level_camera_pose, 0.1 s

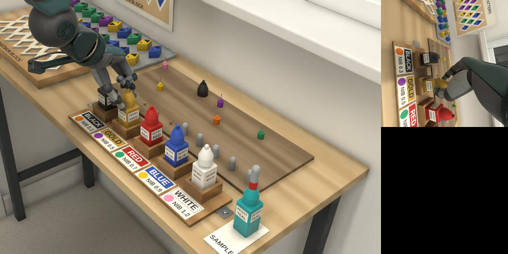R -96 518 812, 43 90 -11, 25 0 97, 15, tips 21 28 123, 15 72 126, 6 44 74. Camera 606, 3 58 81, 100 -6 0
R476629453543590489525500597015t500500500i500500500m500500500

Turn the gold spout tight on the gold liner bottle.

R479629453542590488527500596020t495494501
